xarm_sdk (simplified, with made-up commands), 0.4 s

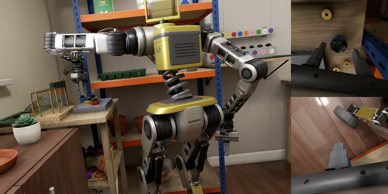R -24 -271 528, -9 11 -99, 64 77 3, 0. L 478 375 902, -1 0 -100, 82 -58 -1, 60. Base. Camera -790 424 1033, 93 -34 -17, -36 -93 -10
right.set_servo_cartesian([-24.4, -270.5, 528.2, 178.1, -7.9, 140.7])
right.set_gripper_position(0)
left.set_servo_cartesian([477.6, 375.4, 901.7, -179.7, 0.1, 54.9])
left.set_gripper_position(466)
base.move(0.0, 0.0, 0.0)

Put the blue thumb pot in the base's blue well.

right.set_servo_cartesian([-24.3, -270.5, 528.1, 178.1, -7.9, 140.7])
right.set_gripper_position(2)
left.set_servo_cartesian([475.8, 376.3, 878.3, -180.2, 0.1, 55.4])
base.move(-0.1, 0.0, 0.0)
